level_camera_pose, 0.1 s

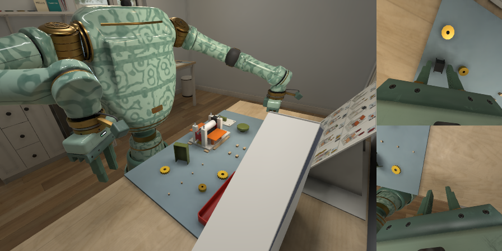R -213 290 320, 0 100 0, -21 0 -98, 31. L 360 416 731, 0 100 1, -50 1 -86, 37. Base. Camera 450, -3 49 87, 100 7 0
R447572330500600500479500402031 L590604433500600501450501414037 B500500500

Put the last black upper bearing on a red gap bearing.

L590604433501600501450501414000
